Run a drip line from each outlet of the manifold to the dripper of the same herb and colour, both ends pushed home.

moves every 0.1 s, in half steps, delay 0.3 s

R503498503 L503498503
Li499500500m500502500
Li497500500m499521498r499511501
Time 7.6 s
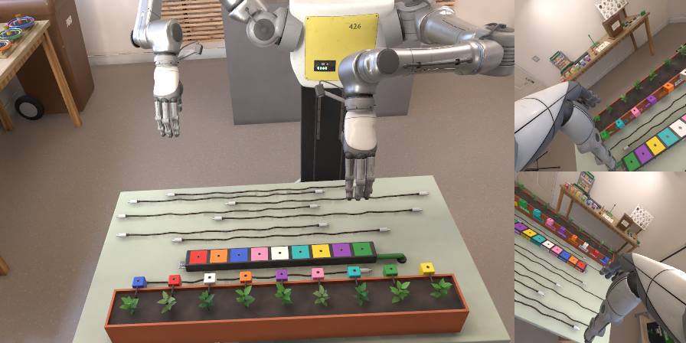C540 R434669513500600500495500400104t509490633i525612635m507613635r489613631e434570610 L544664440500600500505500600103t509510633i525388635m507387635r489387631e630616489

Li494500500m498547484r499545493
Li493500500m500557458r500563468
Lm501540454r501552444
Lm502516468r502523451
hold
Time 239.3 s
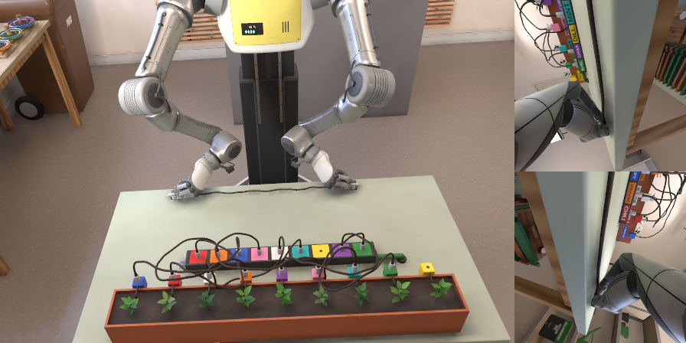C540 R419742515412547502497499400000t516538636i517560636m507548568r489546560e412650517 L563742517588548502498500600000t516463636i518441637m507453571r489455563e570649514

R546428494482518470500t503529488i505471487e506434473 L549406488499500534500t505464484i507534483m500499499r500499499e602374495
R552432488482518470500t504532487i506468485e509440476 L551412479500500535500t505464484e623384523
R559436483482518470500t504535485i506465483e510446480 L553416472500500535500t504464484e655402555
R564440480482518470500t505535485e513454482 L554420465497500536500t505465485e674420591
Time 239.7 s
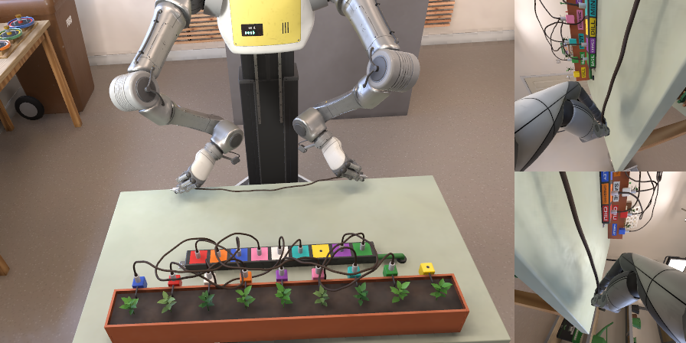C540 R427731514423563504487490401000t516539636i517561637m507549568r489547560e410639513 L570727515576565501499500600000t516463636i518441637m507452568r489454561e588627511

R571440476482518470500t504535485i506466483e516460485 L558422458497500536500t505465485e672432617
R574444470482518470500t504535485e527452482 L557426449497500536500t505465485e649440636
R578448465482516470500t504534485e541444478 L557428438499500534500t505465484e621440635
R580452460480516468500t504535485e554436476 L556434427497502533500t505465485e584438615
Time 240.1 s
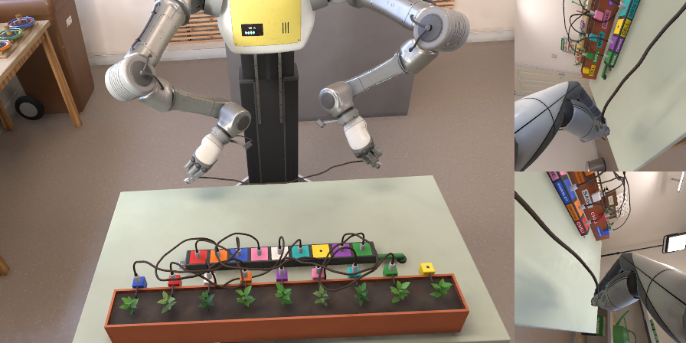C540 R440719510439579503471482406000t516539636i518561637m507548568r489547560e412629509 L580710509557582501499500600000t516463636i517441637m507452568r489454560e621609527

R580454454482516470500t504535485e546450482 L554440417496502534500t505465485e557434592
R580458448482518470500t504535485e531472490 L551442409497500536500t505465485
R582462445482516470500t504535485e525486493 L547446404499500534500t505465485
R581466444483516471500t504535485e527496495 L541450399497500533500t505465485
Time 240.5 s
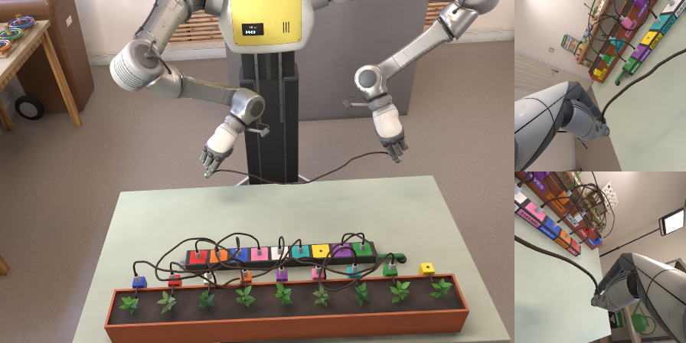C540 R457708502459591498455478413000t516539636i517561637m507548568r489547560e421617505 L590697495536593500499501600000t516463636i517441637m507452568r489454560e640596551

R581468441483514471500t504535485e531500496 L538456396497500533500t505465485
R579472440482514473500t504535485e534502496 L533460392499500531500t505465485
R581474438483514474500t504535485e537504496 L528464390497500530500t505465485
R581478438483514474500t504535485e541510497 L522468387497500530500t505465485
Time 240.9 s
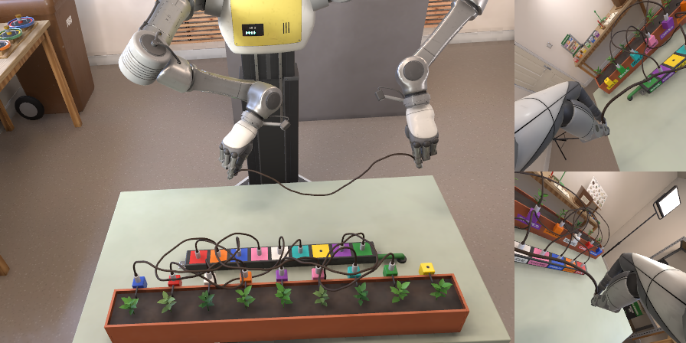C540 R475701490477597491441479422000t516539636i517561637m507548568r489547560e427616504 L598687475513599499499501600000t516463636i517441637m507452568r489454560e642588557

R582480437482514473500t504535485e545512498 L518472386497500530500t505465485
R573484444483512474500t504535485e542512498 L511474396497500527500t505465485e447490427
R559488456486510479500t504534485e533522500 L503480419497498521500t505465485e439484425
R547490467488508484500t504534485e524528503 L501484433496498516500t505465485e452500443
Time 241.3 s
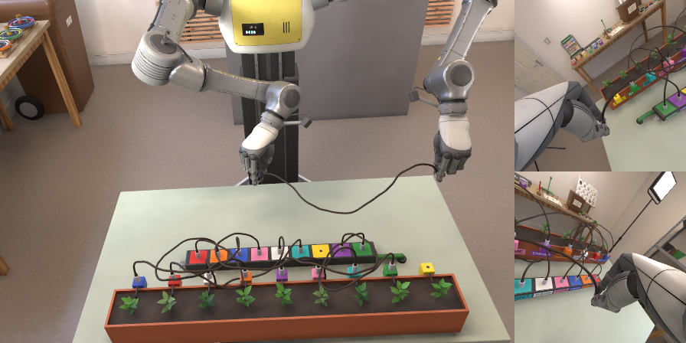C540 R493696476494598481429482432000t516539636i517561637m507548568r489547560e435617503 L603680453491600499499501600000t516463636i517441637m507452568r489454560e636584548

R541490470489506485500t504535485 L502482439496498513500t505465485e477534460
R552494467488508481500t504535485 L499490436498498517500t505465485e493578466
R572496457485512475500t504535485 L492494422500500524500t505465485e482604454
R576508456485514475500t504534485 L485508424500502527500t505465485
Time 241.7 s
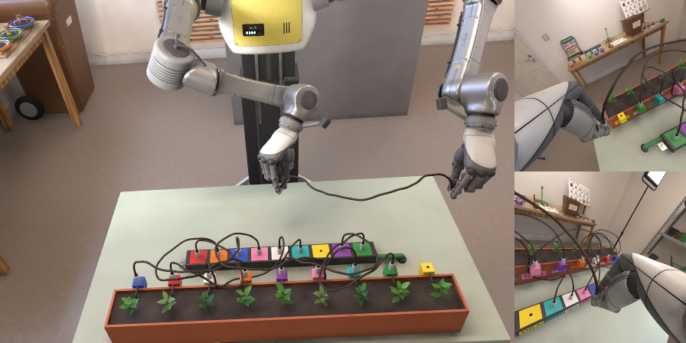C540 R506694466506596473422487439000t516539636i517561637m507548568r489547560e442621503 L604677436475597498499502600000t516463636i517441637m507452568r489454560e628584538

R565526459486512479500t504534485 L476526440498502526500t504465485
R545550465489508485500t504534485e546564521 L470548465498500517500t504465485
R528570472t504535485e539584528 L467566486t504465485
R516584477496500496500t504535485e531600537 L466580499499498501500t504465485
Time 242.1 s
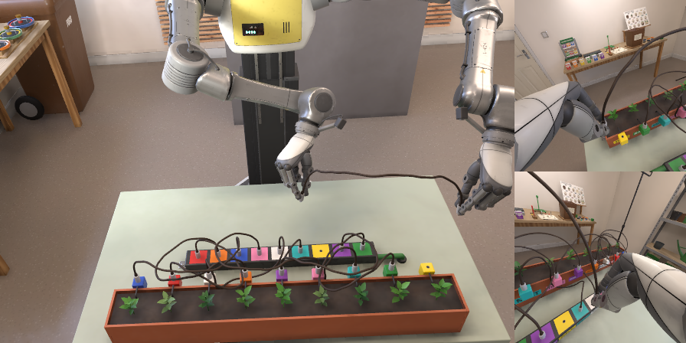C540 R521694457517591463416494447000t516539636i517561637m507548568r489547560e452627505 L602677421459591498499502600000t516463636i517441637m507452568r489454560e624604530

R513592480t504534485e534594542 L466588502t504465485
R509590481t504534485e541570538 L470586503t504465485
R508580485t504534485 L476578502t504465485
R504560490t505534485 L483558504t504465485
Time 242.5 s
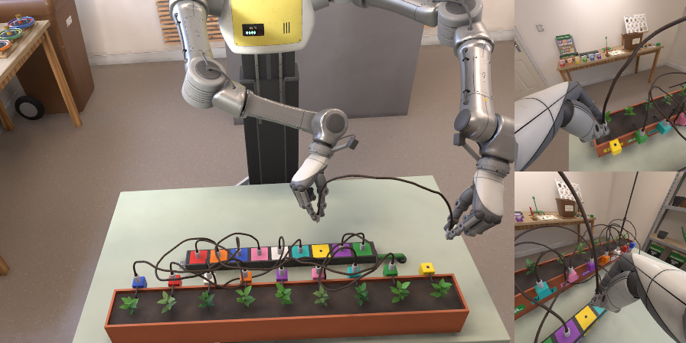C540 R528709450521589460414497449000t516539636i517561637m507548568r489547560e460644511 L596692417454589498499502600000t516463636i517441637m507452568r489454560e618617525

R500540497t505534485 L490536505t504465485
R496520502t505534485 L495514506t504465485
Rt505534485 L495504506t504465485
Rt505534485 Lt504465485
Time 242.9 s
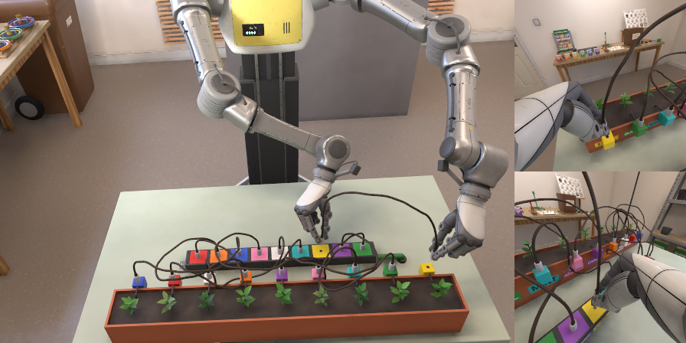C540 R530724446521589459414497449000t516539636i517561637m507548568r489547560e466652516 L592707416454589497498502600000t516463636i517441637m507452568r489454560e613626523

Rt505534485 Lt504465485
Rt505534485 Lt504465485
Rt505534485 Lt504465485
Rt505534485 L496494504t504465485
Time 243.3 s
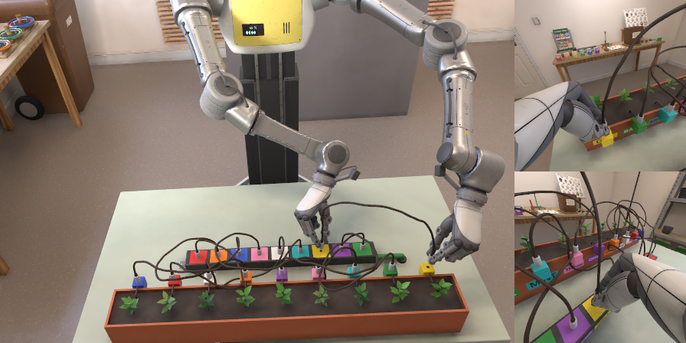C540 R530726447521589459414497449000t516539636i517561637m507548568r489547560e466653517 L592709417454589497498502600000t516463636i517441637m507452568r489454560e613627523

R496496504t505534485 L495492506t504465485
Rt505534485 L495490506t504465485
Rt505534485 Lt504465485
Rt505534485 Lt504465485
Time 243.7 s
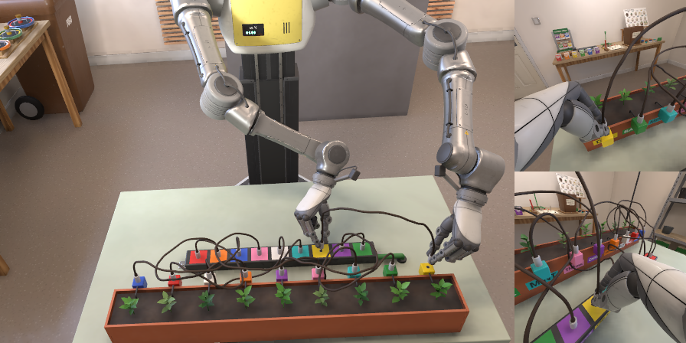C540 R529726447521589459414497449000t516539636i517561637m507548568r489547560e466653517 L592709417454589497498502600000t516463636i517441637m507452568r489454560e613627523

Rt505534485 Lt504465485
Rt505534485 Lt504465485
Rt505534485 L496496504t504465485
R497500503499500499500t505534485 L496498504t504465485
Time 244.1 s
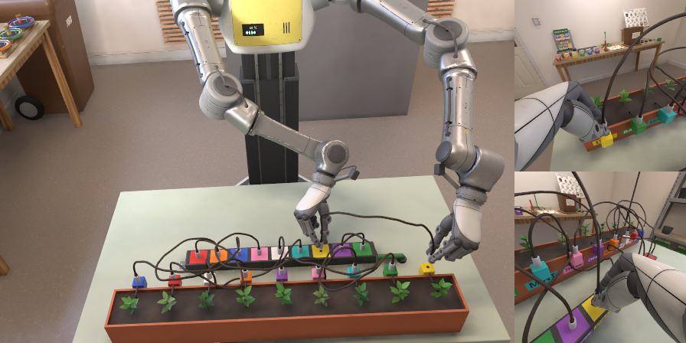C540 R529726447521589459414497449000t516539636i517561637m507548568r489547560e466653517 L592708417454589497498502600000t516463636i517441637m507452568r489454560e614626524

R497504506494500495500t505534485 L496504502501500499500t504465485
R498508509490500493500t505534485e493522510 L496512502503500500500t504465485
R498510509t505534485e498526514 L494512503t504465485
R497510506t505534485e506524517 L499510504t504465485
R499508501t505534485e511518515 L499506504t504465485
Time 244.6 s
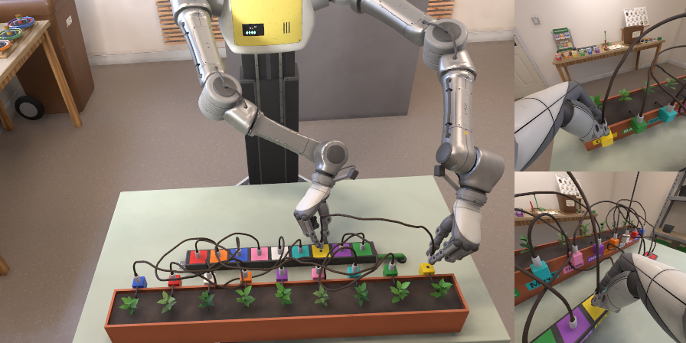C540 R530727447523587456414497449000t516539636i517561637m507548568r489547560e464654517 L591710417454589498498501600000t516463636i517441637m507452568r489454560e612628523

R499508501t505534485e511518515 L497508506t504465485
R497508503t505534485e509518514 L496506504t504465485
R497510503t505534485e509516514 L496504504t504465485
Rt505534485e508512512 Lt504465485
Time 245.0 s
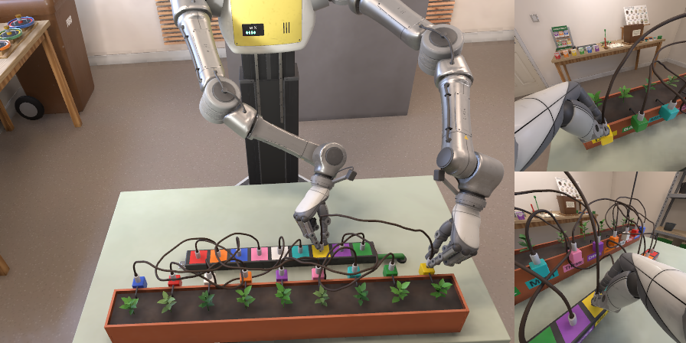C540 R530729447524586455414497449000t516539636i517561637m507548568r489547560e465658520 L592712417454589498498501600000t516463636i517441637m507452568r489454560e611630522

Rt505534485 L497502503t504465485
Rt505534485 Lt504465485
Rt505534485 Lt504465485
Rt505534485 Lt504465485
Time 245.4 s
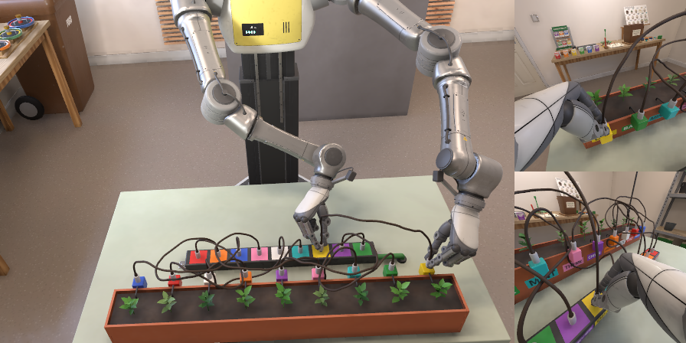C540 R529729448524586455414497449000t516539636i517561637m507548568r489547560e465661521 L592713417454589498498501600000t516463636i517441637m507452568r489454560e610631522

Rt505534485 Lt504465485
Rt505534485 Lt504465485
R499508501t505534485 Lt504465485
R499510501t505534485 Lt504465485
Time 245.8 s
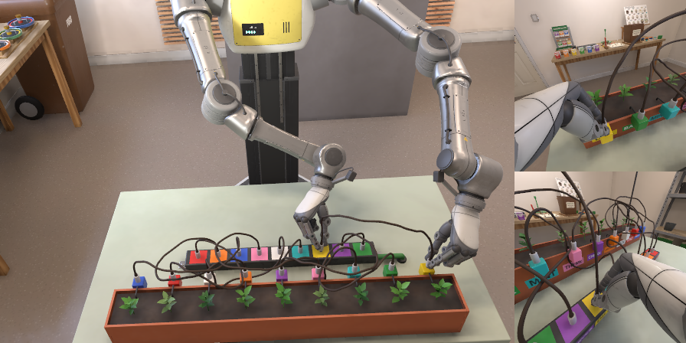C540 R530730448524586455414497449000t516539636i517561637m507548568r489547560e465661521 L592713417454589498498501600000t516463636i517441637m507452568r489454560e610631522

R496512502t505534485 Lt504465485
R496514502501500499500t505534485 Lt504465485
Rt505534485 Lt504465485
Rt505534485 Lt504465485
Rt505534485 Lt504465485
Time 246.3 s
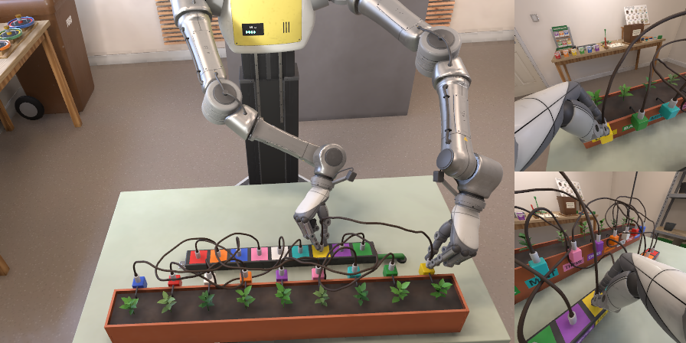C540 R529730448524586454414497449000t516539636i517561637m507548568r489547560e465661522 L592713417454589498498501600000t516463636i517441637m507452568r489454560e610632522

Rt505534485 Lt504465485
R499512501t505537483i507463480 Lt505462483i508537481
Rt505538483 L496502504t505461482i508538480
R500512500t505538483i507462480 L496504504t505461482
Rt505538483 L497508503t505461482
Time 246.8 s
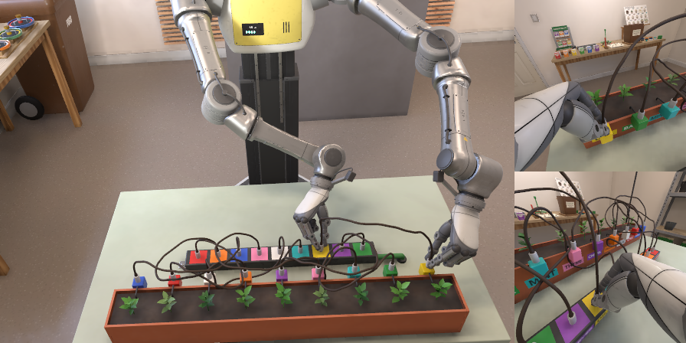C540 R529730448524586454414497449000t516539636i518561637m507548568r489547560e465661522 L592713417454589498498501600000t516463636i517441637m507452568r489454560e609632522

Rt505538482 L497512503t505461482
R497516500t505538482 L496514504t505461482
R497518500t505538482 L496516504t505461482
R499522501t505537483 L496518504t505461482
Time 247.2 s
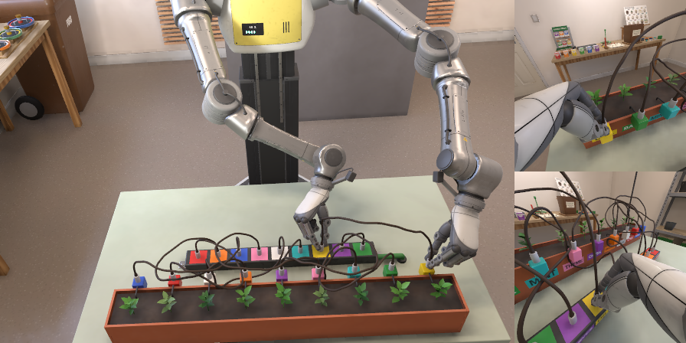C540 R530730448524586454414497449000t517539636i518561637m507548568r489547560e466661522 L592714417454589498498501600000t516463636i517441637m507452568r489454560e609633522

R499524501t505538482i507463480 L497518503t505462482
Rt505538482 Lt505461482
Rt505538482 L496514504t505461482
Rt505538482 Lt505462483
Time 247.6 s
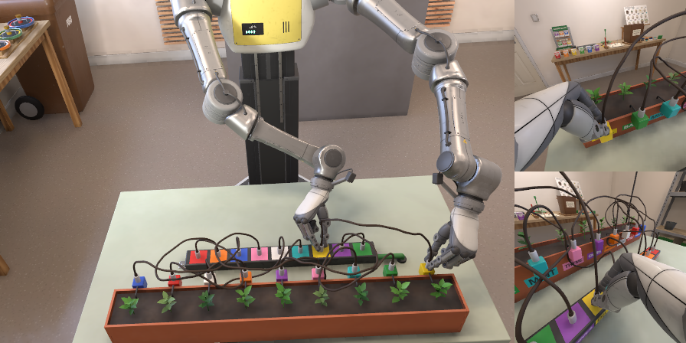C540 R530731448524586454414497449000t517539635i518561637m507548568r489547560e466662522 L592715417454589498498502600000t516463636i517441637m507452568r489454560e608634522

Rt505538482 Lt505462482
Rt505538482 Lt505462482
Rt505538482 Lt505462482
Rt505538482 Lt505462483
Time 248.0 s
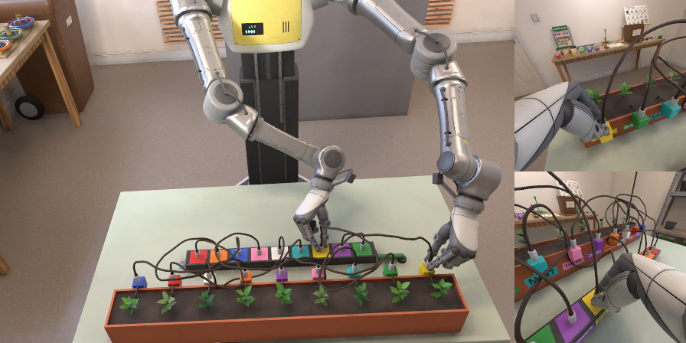C540 R530731448524586454414497449000t517540635i518561637m507548568r489547560e466662523 L592715417454589498498502600000t516463635i517441637m507452568r489454560e607634522

Rt505538482 Lt505462483
Rt505538482 Lt505462483
Rt505538482 Lt505461483
Rt505538482 Lt505461483
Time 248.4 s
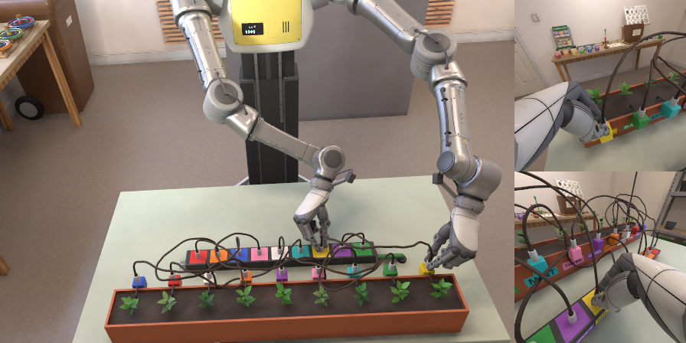C540 R530731448524586454414497449000t517540635i518561637m507548568r489547560e466662523 L592715417454589498498502600000t516463635i517441637m507452568r489454560e607634522

Rt505538482 Lt505461483
R499512501t505538482 Lt505461482
R499508501t504531487i506469486 Lt505461482
Rt501512496i502487496 Lt505461482
Rt500499500i501500500 Lt505461482
Ri500501500 Lt505461482
Lt505461482
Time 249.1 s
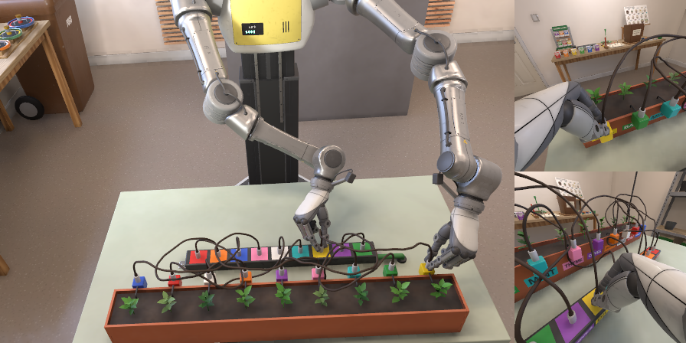C540 R530731448524586454414497449000t517539635i517562637m507548568r489547560e466662522 L592715417454589498498501600000t516463636i517441637m507452568r489454560e608634522

Rt500500499i500500499 Lt505461482
Rt500498499i500501499 Lt505461482
Rt499495499i499504498m500500502r500499503 Lt505461482
Rt499492499i499507498m500497505r500499505 Lt505461482
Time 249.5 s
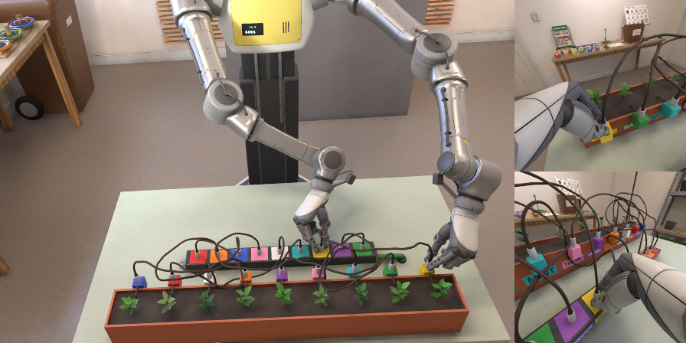C540 R530732448524586455414497449003t516538636i517564637m507548568r489547560e466662523 L592715417454589498498501600000t516463636i517441637m507452568r489454560e608634522

Rt499494500i499506499m500500506r500499506 Lt505461482
Rt500498500i500503500m500500504r500499506 Lt505461482
Ri500499500m500502505r500498505 Lt505461482
R499498499t500501500i500498500r500498504 Lt505461482
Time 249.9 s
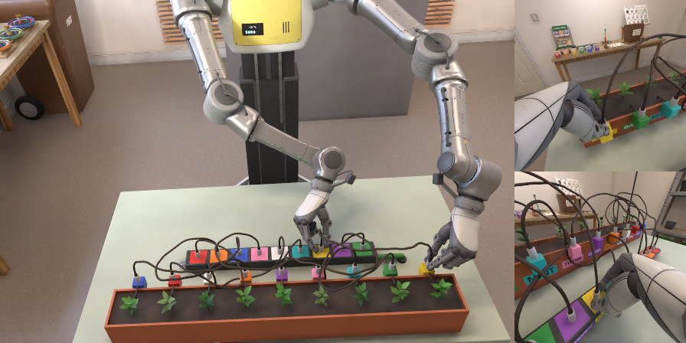C540 R530732448524586455414497449010t515532634i517569635m507547571r489546564e466662523 L592715417454589498498501600000t516463636i517441637m507452568r489454560e608634522

R496494499t500501500m500500502 Lt505461482
R494486497t500502500i499500500m499499504 Lt505461482
R496482499t500502500i500498500r500500501 Lt505461482
R497480500t501508498i501494498m500499502r500500499 Lt505461482
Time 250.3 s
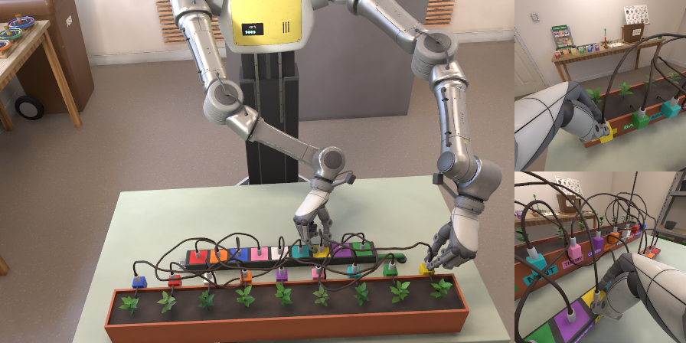C540 R530732448524586455414497449012t515531634i517570635m507548577r489544570e466662522 L592715417454589498498501600000t516463636i517441637m507452568r489454560e608634522

R497486500t500501500i500500501m500500501r500500501 Lt505461482
Rt500501500i500501500 Lt505461482
Rt501511497i502489497m500500498r500500499 Lt505461482
Rt500498500i500499500m500501500r500500499 Lt505461482
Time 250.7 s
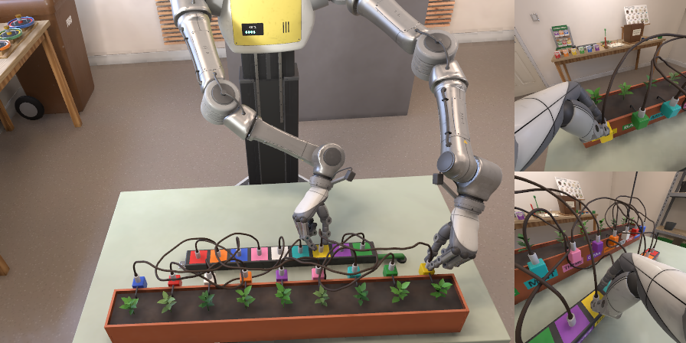C540 R529728447524586455414497449004t516536633i517566634m507547580r489544571e464661521 L592715417454589498498501600000t516463636i517441637m507452568r489454560e608634522

Rt499496501m500500501r500500501 Lt505461482
Rt499493502m500500501r500500501 Lt505461482
Rt499497501 Lt505461482
R500502497 Lt505461482
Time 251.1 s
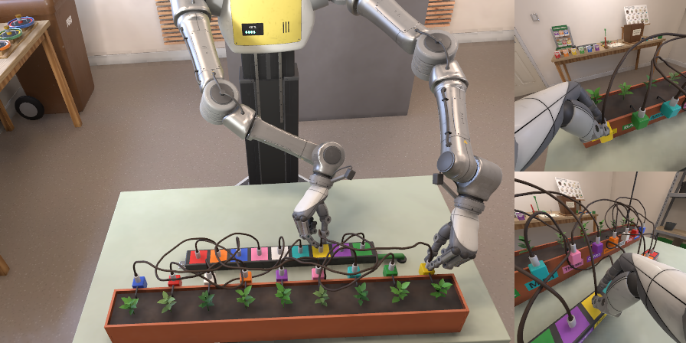C540 R529728447524586455414497449002t517538633i518564634m507547579r489543570e464660521 L592715417454589498498501600000t516463636i517441637m507452568r489454560e608634522

Rt500501500 Lt505461482
Lt505461482
Lt505461482
Lt505461482
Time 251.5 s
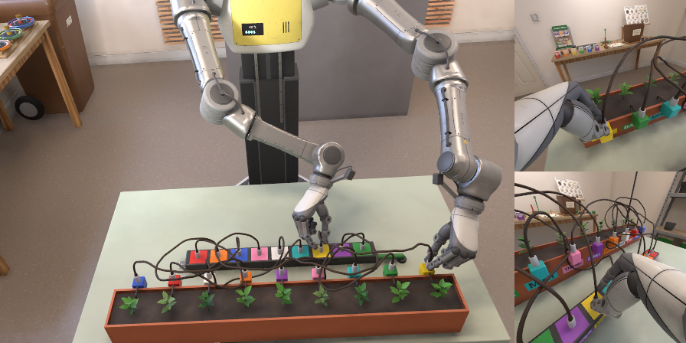C540 R529728447524586455414497449008t516533635i517567635m507547580r489544571e464661521 L592715417454589498498501600000t516463636i517441637m507452568r489454560e608634522

Lt505461482
Lt505461482
R499500501 Lt505461482
Rt501504500i500498500 Lt505461482
R500500500t501506500i500496500 Lt505461482
R500500500t501506500i500496500 Lt505461482
Ri500495500 Lt505461482
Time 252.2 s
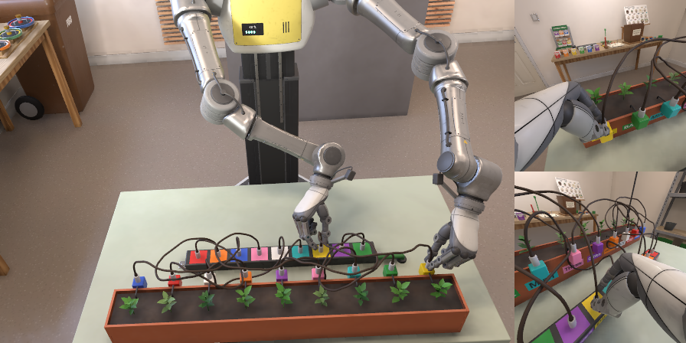C540 R529728447524586455414497449006t516535635i517567635m507547580r489544571e464661521 L592715417454589498498501600000t516463636i517441637m507452568r489454560e608634522

Rt500500499i500495500 Lt505461482
Ri501495500 Lt505461482
Ri501495500 Lt505461482
Rt500503499i500497499 Lt505461482
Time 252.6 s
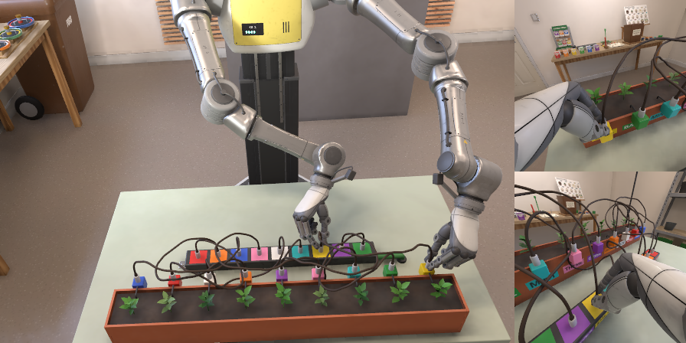C540 R529728447524586455414497449000t517539635i517561636m507547580r489544571e465661521 L592715417454589498498501600000t516463636i517441637m507452568r489454560e608634522

Rt501510498i501492497m500500498r500500498 Lt505461482
Rt501514496i502488495m500500496r500500497 Lt505461482
R499502501t501513496r500500497e506494497 Lt505461482
R499506501t501513496i502487495m500500497r500500497 Lt505461482
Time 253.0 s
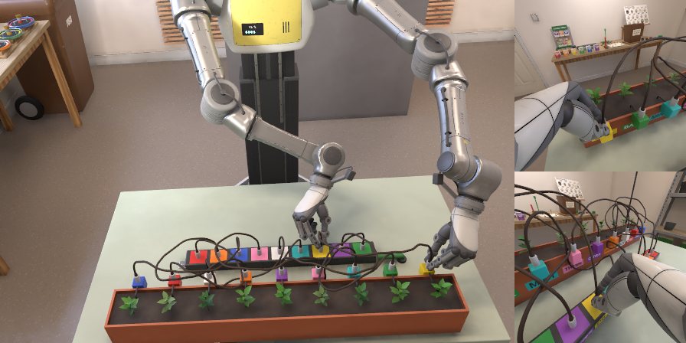C540 R529728447524586455414497449000t517539634i518558636m507547580r489544571e464661521 L592715417454589498498501600000t516463636i517441637m507452568r489454560e608634522

R499510501t501513496m500500497r500500497 Lt505461482
R500512500t502515495i503485494m500500497r500500497 Lt505461482
R500516500t501517494i503483493m500500497r500500497 Lt505461482
R499520501t502519493i504481492m500500497r500501497 Lt505461482
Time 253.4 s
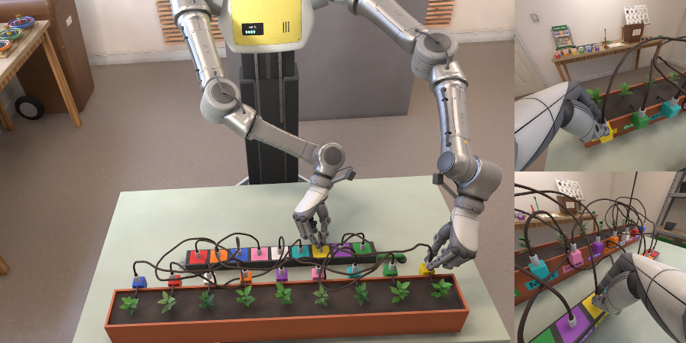C540 R529729447524586455414497449000t517541634i518558635m507547575r489544567e465660521 L592715417454589498498501600000t516463636i517441637m507452568r489454560e608634522

R499524501t502520492i503479491m500500497r500501497 Lt505461482
R499526499t502520492m500500497r500501497 Lt505461482
R496524499t501518493m500501497r500501498 Lt505461482
Rt501517494 Lt505462482
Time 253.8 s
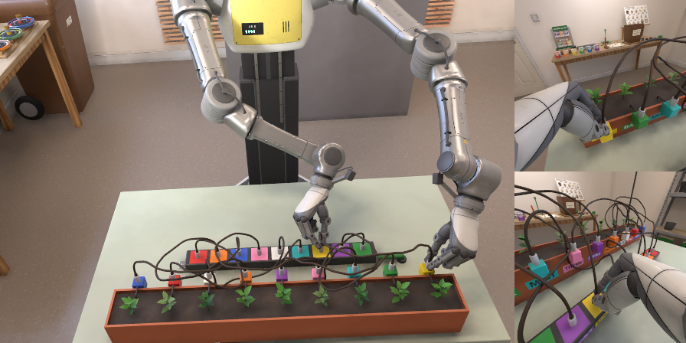C540 R530729448525585454414497449000t517543633i524558636m507547571r489544563e465660521 L592715417454589498498502600000t516463635i517441637m507452568r489454560e607634522

Rt501517494r500502499 Lt505462482
Rt501517494 Lt505462482
Rt501517494 Lt505462482
Rt501517494 Lt505462482
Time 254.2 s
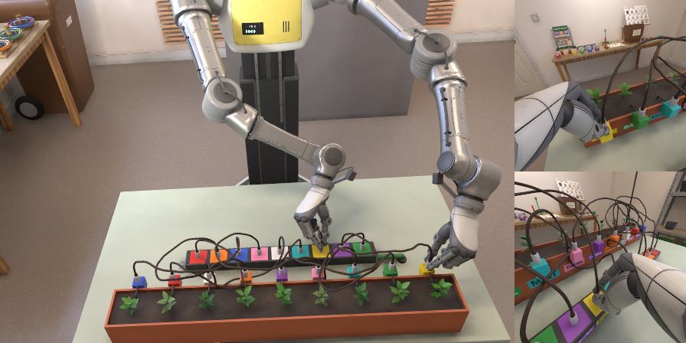C540 R530729447525585454414497449000t518544633i523559636m507548568r489546561e466661522 L592715417454589498498502600000t516462635i517441637m507452568r489454560e607634521

Rt501517494 Lt505462483
Rt501517494 Lt505462483
Rt501517494 Lt505462483
R493518499t501517494 L496508504t505462482
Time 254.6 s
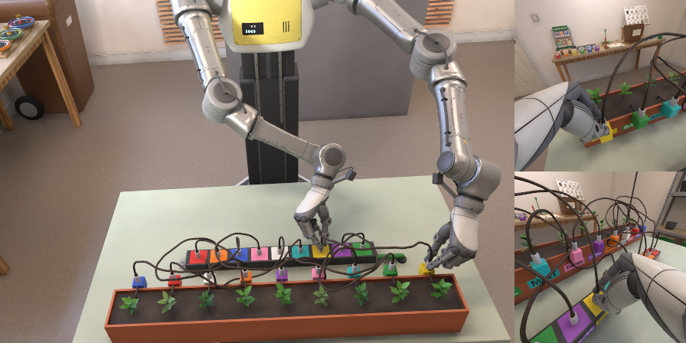C540 R530729447525585454414497449000t518544633i523559636m507548568r489547560e466661522 L592715417454589498498502600000t516462635i517441637m507452568r489454560e607634521

R493510499t501517494 L496500504t504463483i507536481
R494508500t501514495i499481491m500500501r500499501 L496496504t502482494i503519493
R494506500t500504498i497492495m500499505r500498505 L496494504t500501500i500501500
Rt499493501i493506499m500499509r500497508 Li500499500
R492502500t498489502i491513501m500501508r500500507 L496492504
Rt498489501i495513501m500500507r500499506 Lt500500499
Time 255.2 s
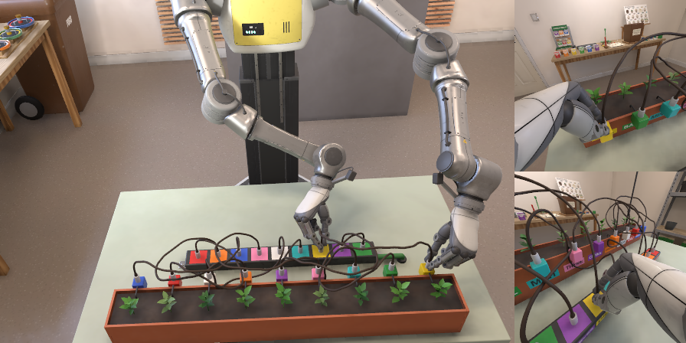C540 R530729448525586455414498449000t518544633i527555635m507548569r489546561e465661521 L592715417454589498498501600001t516463635i517440637m507452568r489454560e609633522

R496500504t499492501i496509501 Li500499500e496518502
Rt500498500i499502500 Lt499503499i499495499m500500501r500501501e498536509
Rt500501500i500499500 L497496506500500500500t499505499i499492499m500502504r500502505e495546512
Lm500501508r500501507e491546510
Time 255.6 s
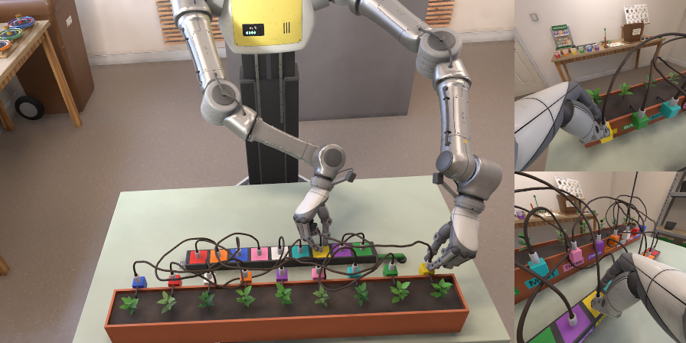C540 R529730447524586455414498449009t516533634i517569635m507548579r489544570e464661521 L592714417454589499498501600004t516466635i517438637m507452568r489454560e610633523

Ri500499500 Lt500501500m500501505r500500507e486546509
Lt500498500i500499500r500501506e482546508
Lm499500502e478546507
Lt500498500e473544503
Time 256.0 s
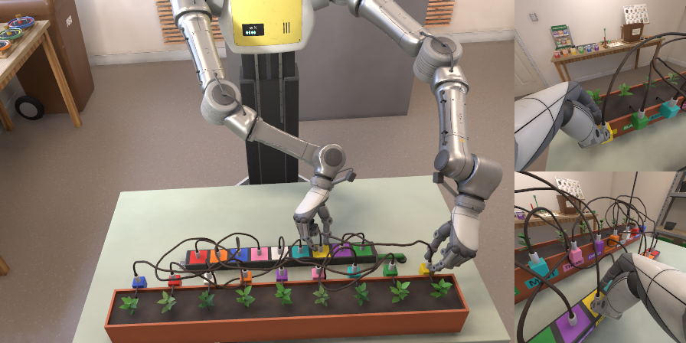C540 R529730447524586455414497449010t516532634i516569635m507547580r489544571e465661521 L592714417454589499499501600012t515470634i516431636m507453574r489455566e611641526

R495492506t500497500i500503500 L502492504t500502500i500498500m500500502r500500501e475536501
R492480512t499494500i500506500 L509480505t499505500i500495500m500500502e486516498
R485464522 L519464506m500500502e503494500
R479448535500498500500 L530444509m500500502
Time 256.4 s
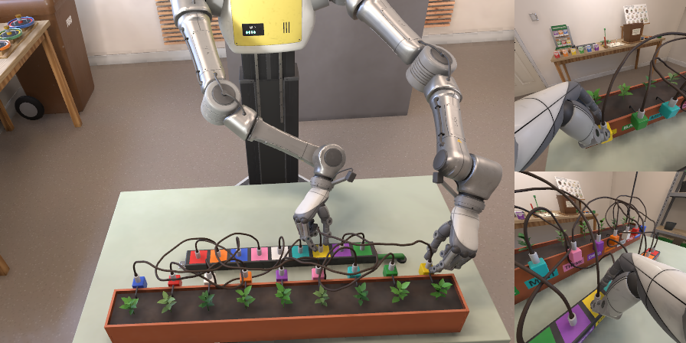C540 R529730447524586455414497449010t516532634i516569636m507547580r489544571e464660521 L592714417454589499499501600010t515468634i517430636m507453576r489456570e608649529

R464438543500496500500e432484476 L535438518500498500500m500500502
R447436546501492501500 L529444537500494500500
R428446546503486503500e396500492 L513464560501488499500
R410458539503478503500e376506503 L492486582501484499500
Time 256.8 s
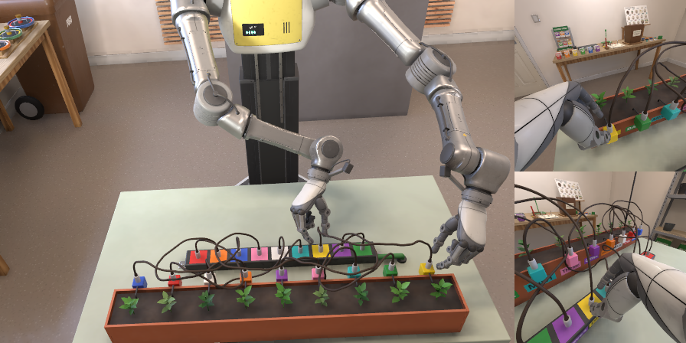C540 R526722452525586455414497448018t515527634i517574636m507547580r489544571e454658517 L597706417454589498498501600017t515473634i517426636m507453579r489456571e614647532

R397468536506474503500e364492506 L477500596501482499500
R391472533506472503500e362472506 L468508601500482500500
R391474533504472504500e363464513 L466510602500482500500
R391482533504472504500e365460523 L466512605500482500500
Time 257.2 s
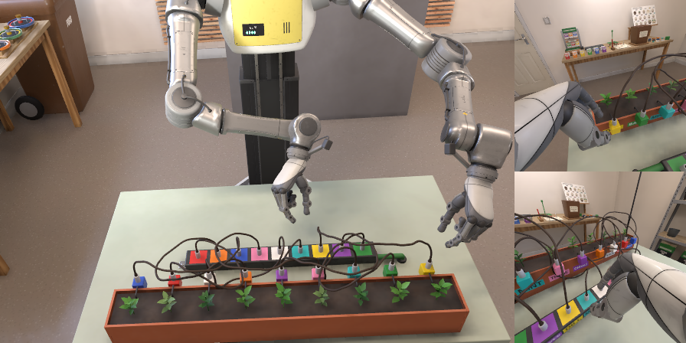C540 R511711461528587459421497438018t515526634i517575636m507547580r489544571e428657517 L599700430456590495489500599017t515473634i517425636m507453580r489456571e630649549

R391486533506472503500e368454534 L468510606500480500500
R388492533506472503500e370450544 L468512606503480500500
R388494533504472501500e375446554 L467512608503480500500
R388498533504472501500e383444563 L465512606503480500500e496548578
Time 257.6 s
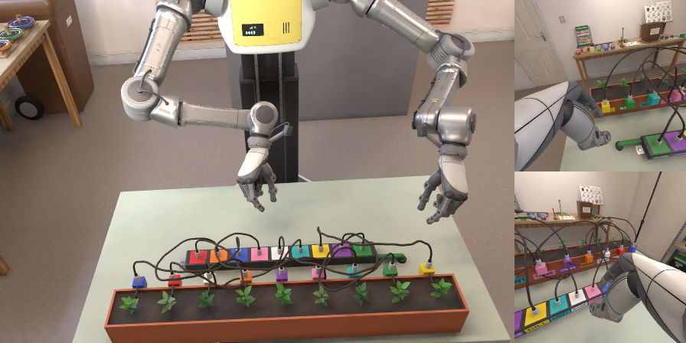C540 R489707468533589468435497424018t515526634i517575636m507547580r489544571e401649521 L593702450458590488476501597017t515473634i517425636m507453580r489456571e637656569

R399500530503474503500e399446563 L469510596501482499500e490544570
R420498525503478503500 L477510576501486499500
R450500516504486501500 L484508550503492500500
R478500507 L493506523501496501500
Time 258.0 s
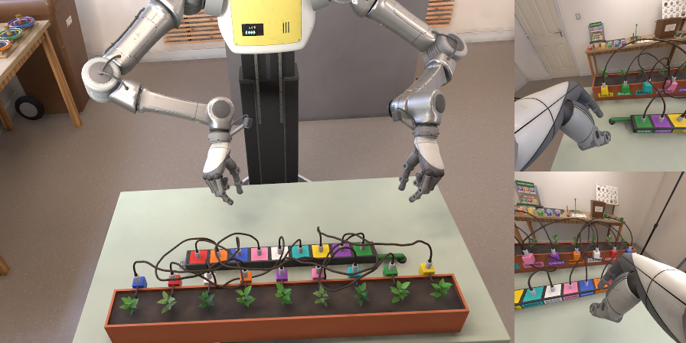C540 R467706475537590478451499413018t515526634i517575636m507547580r489544571e376638533 L587704472461590483461501592017t515473634i517425636m507453580r489456571e637664585

hold
hold
R500498503
hold
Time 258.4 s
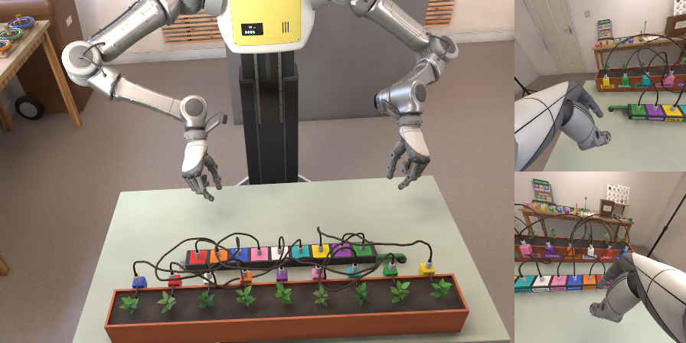C540 R458706478538591483459500409018t515526634i517575636m507547580r489544571e370634538 L584705480462591481456501590017t515473634i517425636m507453580r489456571e637667590

hold
R499496504 L500502503
hold
hold
